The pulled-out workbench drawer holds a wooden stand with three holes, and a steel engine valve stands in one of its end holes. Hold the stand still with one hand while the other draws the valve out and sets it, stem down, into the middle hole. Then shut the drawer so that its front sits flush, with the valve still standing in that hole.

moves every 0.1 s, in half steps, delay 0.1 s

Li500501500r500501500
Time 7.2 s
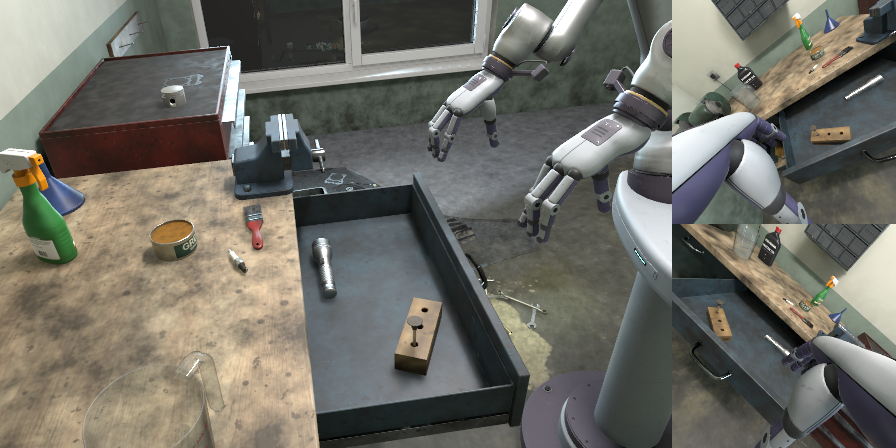C534 R560626503500600500405500469106t516488636i528615637m506616638r482616634 L577610414501600500595499531105t517512636i528385637m505384638r482384634

R498502494500502500500t500506501i499494501m500494500r501494500 L496504501500504500500t500494501i499506501m500506500r501506500
R492506486497504500500t500511501i499489501m500488500r501488500 L487508500500508500500t500489501i499511501m500512500r501512500
R482510471496508498500t500508501i499488500m500488500r501488500 L473518501500516500500t500489501i499513500m500512500r501512500
R473516455492514496500t500505500i500496500m500495500r500496500 L458530502500528500500t500488500i499511500m500512500r501512500
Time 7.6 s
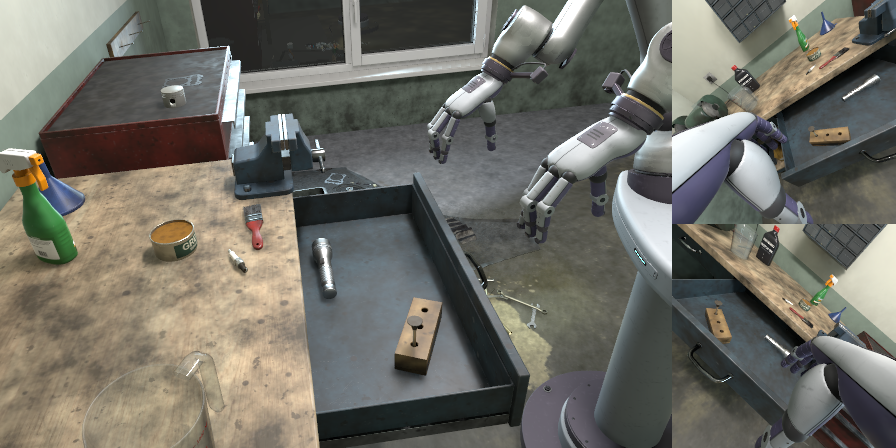C534 R558626501501600498404500471095t517496637i528607639m506608638r483608634 L575611414501600500596499526095t517504637i528393638m506392638r483392634

R469520443492518496500t500504500i500497500m500497500r500497500 L450534501500534500500t500489500i499510500m500512500r501512500
R465522441492518496500t500511501i500496501m500497500 L448536502500536500500t500489500i499512500m500512500r501512500
R465520438490518497500t500501500i500498500m500498500 L448536502501536502500t500488500i499511500m500512500r501511500
R467520444490518497500t500508500i500497500m500497500 L451532502500536503500t500495500i500501500m500501500r500504500
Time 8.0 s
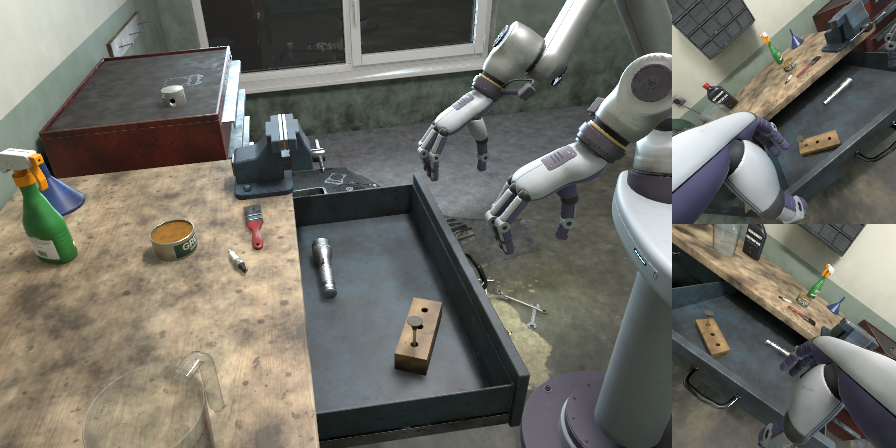C534 R551631487504600491401503485081t517504638i527601639m505602638r484603634 L563620415501600500600499498064t517490637i526409638m506408638r485408634

R466520440490518497500t500497499i500501499m500501500 L450534501498536501500t501481498i499508499m500505499r500504500
R468520442492518496500m500501500 L450534501499536498500t500499500i500503500m500503500
R468520442491518495500m500501500 L450534501500536500500t500494499i500506499m500504499
R466522440489518496500 L451534502498536501500t499506500i500499500m500501500
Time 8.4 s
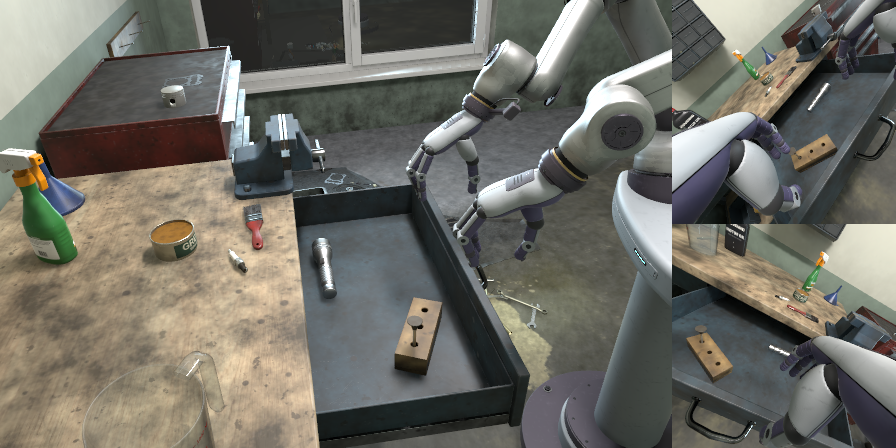C534 R545635475505599485400505498083t516502637i527601638m505603638r484603634 L553627415501600500596499474050t517480637i526414638m506412638r485412634

R468522442490518497500 L454534503498536501500
R468524442490520497500t500499500 L451536502500538500500
R470526445492518496500 L452534504500536500500
R470532445492518496500 L451534502500536500500
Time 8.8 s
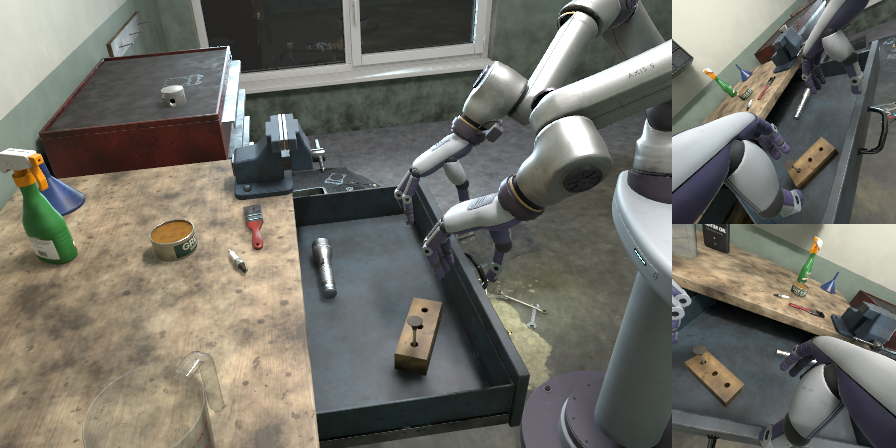C534 R538641462506597477401509512085t516501637i527602638m506603638r484603634 L542634415500600500586500448054t516484636i526413638m505413637r485412634

R474538447493516498500 L453534501500536500500
R477542450493516498500 L456536501500536500500
R481550452490516497500 L457538503500536500500
R485554458492514499500 L460538501500534500500
